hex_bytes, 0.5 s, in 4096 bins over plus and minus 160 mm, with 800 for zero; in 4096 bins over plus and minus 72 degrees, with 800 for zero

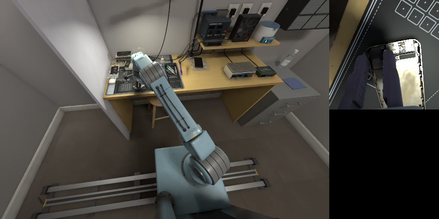R -207 589 616, -21 94 -25, -75 1 66, 20. Base. Camera 612, 0 83 56, 100 0 0

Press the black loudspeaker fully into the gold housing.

8198007B5800800800B8F800800800
